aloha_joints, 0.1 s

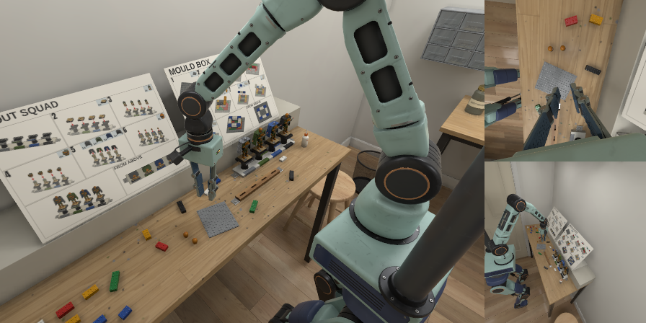R joints -20 27 13 110 -9 44 -78, 418 235 102, -1 0 -100, 90 44 -1, 27. Torso joints 385. Base. Camera -67 512 635, 60 -51 -61, -64 -77 1
[-0.352, 0.477, 0.234, 1.928, -0.150, 0.759, -1.362, 0.20, 0.385, 0.000, 0.000, 0.000]

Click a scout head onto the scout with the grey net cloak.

[-0.422, 0.540, 0.275, 1.893, -0.194, 0.738, -1.519, 0.20, 0.385, 0.000, 0.000, 0.000]
